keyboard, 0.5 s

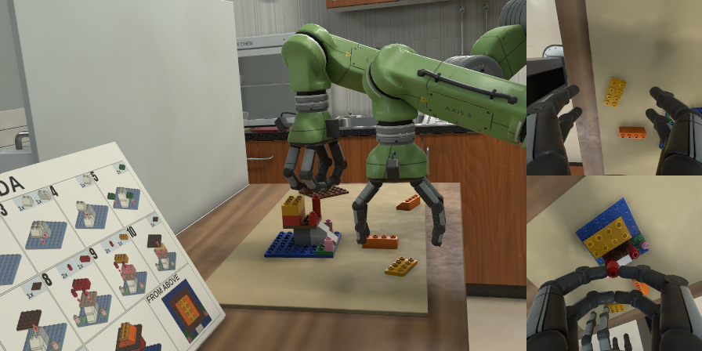R 80 246 1011, 0 100 0, 70 0 71, 11, tips 19 -14 130, 18 13 130, -18 7 127, -18 -7 128. L 197 292 877, 1 100 0, -95 1 31, 99, tips 19 58 147, 18 -58 147, -18 -57 147, -18 58 147. Base. Camera 366, -2 20 98, 100 8 0

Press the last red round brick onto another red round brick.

R> d2 f23 s12 x11
